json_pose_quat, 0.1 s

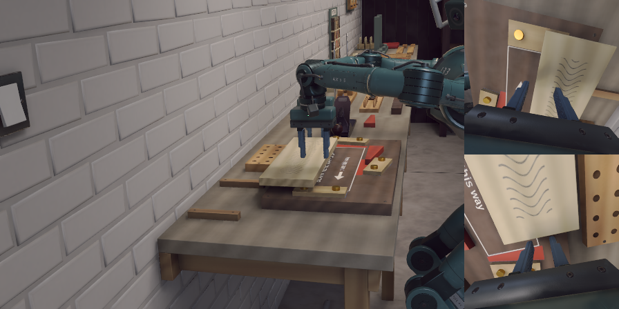R 499 18 77, 0 0 -100, 100 -1 0, 32. L 447 351 111, -1 -1 -100, 100 -4 -1, 50. Base. Camera 186 1796 523, 31 -91 -27, -95 -30 -6
{"right": {"position": [0.499, 0.018, 0.077], "rotation": [0.001, -0.709, -0.705, -0.002], "gripper": 0.032}, "left": {"position": [0.447, 0.351, 0.111], "rotation": [0.001, 0.720, 0.694, -0.008], "gripper": 0.050}, "base": [0.000, 0.000, 0.000]}

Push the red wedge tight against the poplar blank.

{"left": {"position": [0.474, 0.408, 0.112], "rotation": [0.000, 0.715, 0.699, -0.003]}}
